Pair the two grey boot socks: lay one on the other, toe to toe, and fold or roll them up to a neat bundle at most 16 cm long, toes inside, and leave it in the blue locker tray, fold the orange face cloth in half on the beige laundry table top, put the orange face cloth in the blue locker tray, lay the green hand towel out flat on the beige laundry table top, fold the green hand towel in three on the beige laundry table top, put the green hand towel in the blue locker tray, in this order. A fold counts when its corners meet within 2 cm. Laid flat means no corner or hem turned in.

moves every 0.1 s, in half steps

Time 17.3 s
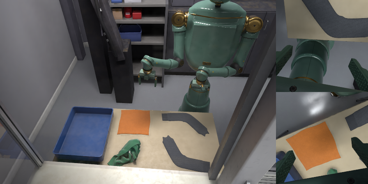C544 R507762541500600500597500475110e567733573 L602777525501600500403501526110e669733549

hold
B499499495
B496497482
B493494466
B490491452
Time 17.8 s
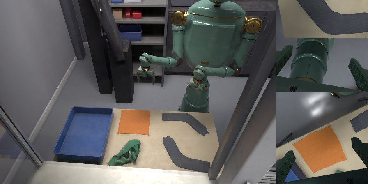C544 R503762552500600500595500468110e565733579 L596777530501600501406500533110e666733548

B487489441
B485488435
B486489436
B488490443
B490491453
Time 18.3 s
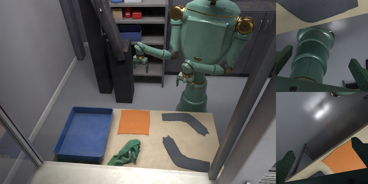C544 R493762590500600500585500447110e560733602 L579777548501600500416501554110e651733549

B492494467
B496497484
R502498498
hold
hold
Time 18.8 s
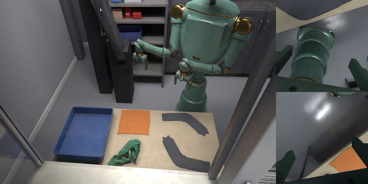C544 R493762598500600500582500443110e560733608 L577777551501600500418501557110e647733550

hold
hold
hold
hold
L521476466500504500492
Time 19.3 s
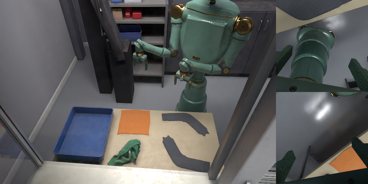C544 R493762598500600500582500443110e560733608 L577777550501600500418501558110e647733550

L540452433500510500484
L549444422500512500500
L549442420500512500493e531490446
L547442420500512500500e539472403
L545444420500510500492e545452375
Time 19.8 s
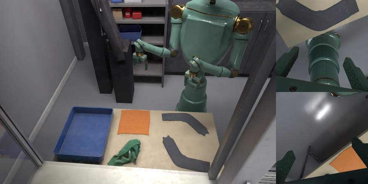C544 R493762598500600500582500443110e560733608 L589761529500600500425500566079e656731536

L547444420500510498500e549436372
L549442420500512498492e553422380
L549442422500512500500e555418400
L549442422500510500492e551428426
L549442422500510498500e549430440
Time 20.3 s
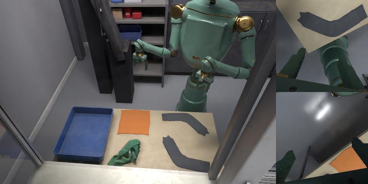C544 R493762598500600500582500443110e560733608 L603746507500600499432500574063e671712508

L547442422502512498493e546436454
L547444422502512500500
L547444424500510500492
L547444422498510500500
L544448430498510500500e527464484
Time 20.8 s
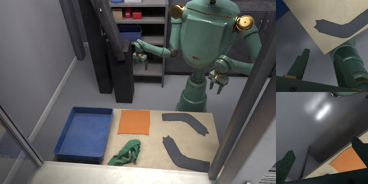C544 R493762598500600500582500443110e560733608 L615731485500600500441500580048e682697499

L528468458500506500500
L509490487
L500498498
hold
hold
hold
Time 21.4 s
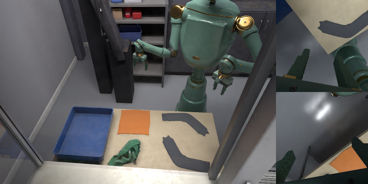C544 R493762598500600500582500443110e560733608 L617728482500600500442500581048e684695498

hold
R497498506504496502500
R493496513510492505500
R490492523515486509500
R485486529523480514500
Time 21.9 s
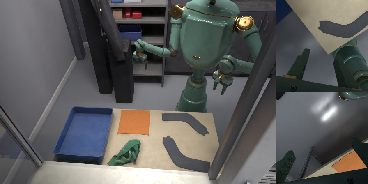C544 R491761601494599509586509451110e560733609 L617728482500600500442500581048e684695498

R481480536531474517500
R474472540536468519500
R470462544542462522500
R468452541550456522500
R467438537558452525500
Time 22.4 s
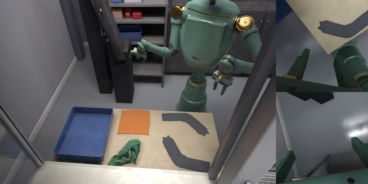C544 R483750612466585541592539494110e561735616 L617728482500600500442500581048e684695498

R467424527562450528500
R471410513568446528500
R478398494576442529500e512506549
R490388473582440531500e513506553
R507382448585438534500e513504561
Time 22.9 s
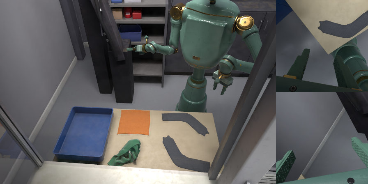C544 R478723610422533553562538569110e563738629 L617728482500600500442500581048e684695498

R525380422591436536500e511502561
R540382391597436539500e503500554
R544394365595440538500e489500533
R546404343593446540500e475498508
R554408324594450546500e463498489
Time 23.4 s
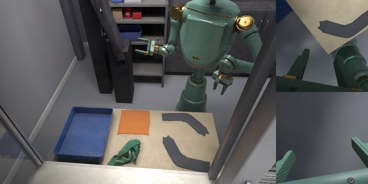C544 R489693575404472502511468594110e563738638 L617728482500600500442500581048e684695498

R569412313593456556500e454494474
R589418311589460566500e447492463
R615424313584464578500e441488459
R638438323578468591500e438484454
R659456337573472605500e438478454
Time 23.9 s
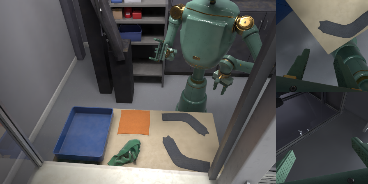C544 R520674525447441439534420549110e550735626 L617728482500600500442500581048e684695498

R677480355564474614500e436472454
R683508380554476621500e436468454
R679538405545476626500e436464456
R669566428535474632500e438460456
R649590453525472631500e441458459
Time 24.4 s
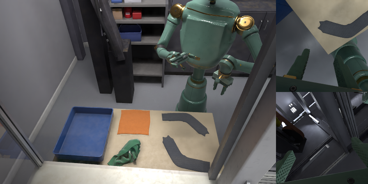C544 R567683497528461412592484536110e536727614 L617728482500600500442500581048e684695498

R623610475517470628500e445454459
R597618494509464627500e447448459
R569618510501458623500e450444457
R544610524498450616500e452438454
R521594532497446606500
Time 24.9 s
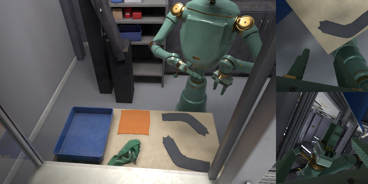C544 R588714498569525432537569563110e523714603 L617728482500600500442500581048e684695498

R499580538493442598500
R476566542494440590500
R456554544497440584500
R438542541497442576500
R424532538500442570500e475424470
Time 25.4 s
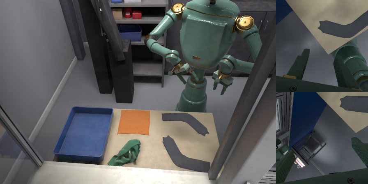C544 R578731510555576466444564553110e514696593 L617728482500600500442500581048e684695498

R416520537502446564500e478424474
R413508533505450557500e484432480
R415500529508454551500e487438483
R420494525508460545500e491444483
R424486521509464537500
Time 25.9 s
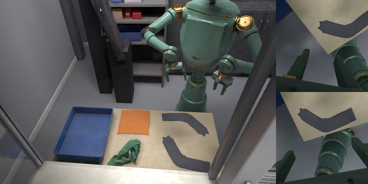C544 R555733518521597489405523521110e509679588 L617728482500600500442500581048e684695498

R430482520509468531500
R438482517510474527500
R453482512508480523500
R465484509507484517500
R475488506505490510500
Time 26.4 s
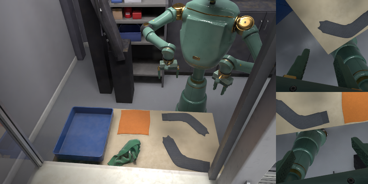C544 R541729522502600499400502502110e508671588 L617728482500600500442500581048e684695498

R486492505503494506500
hold
hold
R500498500
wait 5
R502498502
hold
hold
hold
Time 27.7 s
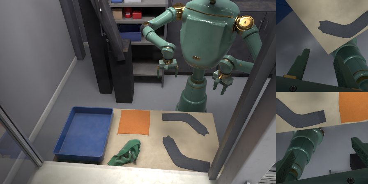C544 R540728523500600500400500500110e507669587 L617728482500600500442500581048e684695498

R500502502 L500500502
R500506502e500502500 L500506502e505492494
R500514500e500512498 L500514500e509490489
R500522500e500524498 L500522500e509496489
R500530500e500534500 L500528500e507506491
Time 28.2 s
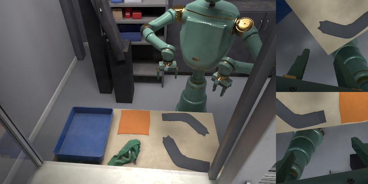C544 R540732523500600500400500500110e507672587 L617732482500600500442500581048e686694496

R500536500e500540500 L500534500e507514491
R500542502e498548500 L500542502e507522493
R500546502e498550500 L500548502e507526495
R500548500e500550500 L502548500e505528494
R502546500e500546498 L502546500500502500500e502530496
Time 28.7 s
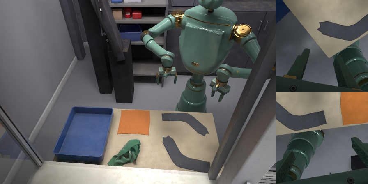C544 R539745523500600500400500500110e507685587 L617745481500600500442500581048e688700494

R502540502e498542498 L500538500e500530496
R500536502e498540498 L500536500500500500500e501528494
R500538500e498542498 L500538502e503530494
R500540500e498544498 L500542502e502534496
R500538500e498540498 L500538500e500532496
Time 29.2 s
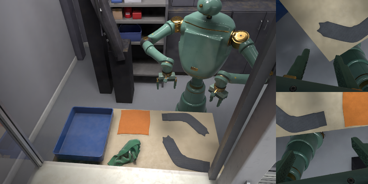C544 R540756523500600500400500500110e506697587 L617756481500600500442500582048e688708493

R500538502e496538498 L500536500e500530496
R500536502e496538498 L500536502e501530494
R500540500e496542498 L502540502e501534494
R500540500e496542496 L502540500e501536494
R500542500e496544496 L500542500e501538494
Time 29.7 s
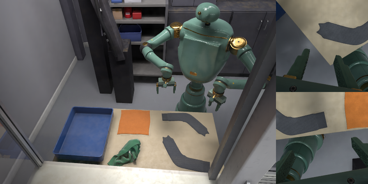C544 R539767523500600500400500500110e505708586 L617767481500600500442500582048e689718492

R500542500e496546498 L500542500e501538494
R500540502e496546498 L500542500e501536494
R500538502e494540497 L500538502e501534494
R500540500e494540495 L500540502e501536494
R502542500e494544495 L500542500e501538494
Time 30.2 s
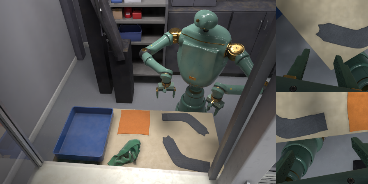C544 R539779522500600500400500500110e504720586 L617779481500600500442500582048e689728490

R500540502e494544495 L502540500e501536494
R500540502e494542495 L502540502e501534494
R502538502e494540495 L500538502e499536494
R500536500e495538493 L500536500e499534494
R500538500e495540493 L500538500e499534492
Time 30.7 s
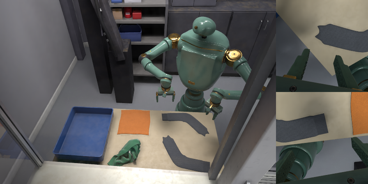C544 R539790523500600500400500500110e502732585 L617790481500600500442500582048e689738488

R500538500e493540493 L500538500e499534492
R500540502e493542493 L502540502e501536492
R500542502e493544493 L500540502e501538492
R500540500e493544493 L500540500e499538492
R500540500e493542493 L500540500e499536492
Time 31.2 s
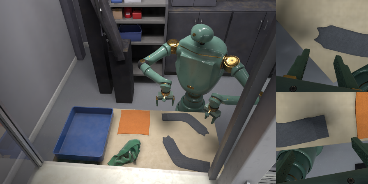C544 R539801522500600500400500500110e500744583 L617801481500600500442500582048e689748486

R500538502e491538493 L500538502e501534492
R500534502e491536493 L502534502e501532490
R502528502e491534491 L502528500e501530490
R502520500e493526493 L500522500e499524492
R500514500e494516495 L500514500e499512494
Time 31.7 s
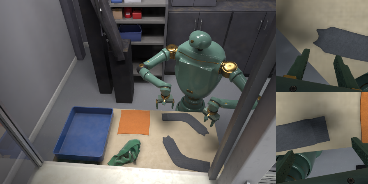C544 R539809522500600500400500500110e497753581 L617809481500600500442500582048e689756484

L502506502
hold
hold
hold
hold
R500504502500500500481 L500504502
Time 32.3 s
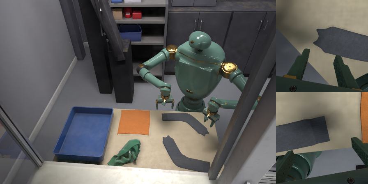C544 R539810523500600500400500500110e497754581 L617810481500600500442500582048e690757484

R500526500 L500528500
R498552500500502500462 L500554496
R496564498 L500564496
R496564498500500502460 L500562496498500500500
R496560500 L502558498
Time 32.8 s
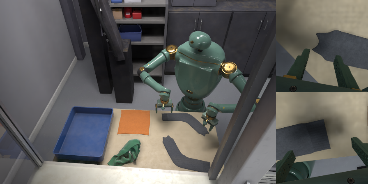C544 R539823522500600501400500501105e499762582 L617823481500600500442500582048e689763485

R498554500498500500460 L502552498
R498546500498502500474 L500546498
R498536500 L500538498
R498528500 L500528500
R500522502 L500522500
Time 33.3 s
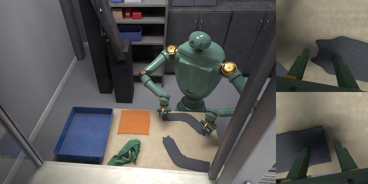C544 R538835522500600500400500501048e501770583 L618835480500600500442500582048e688768487

R500518500 L500518500
R500520502 L500516500
R500522502
hold
hold
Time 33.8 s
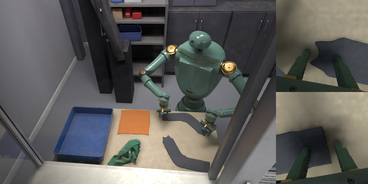C544 R538835522501600499400501501047e501771583 L617836480500600500442500582048e688769487

R500516502 L500508500
R500514502502500504491 L500506500500498498491
R504512500 L498504502
R508512501502500502483 L495504506498500500483
R508512501 L495504508
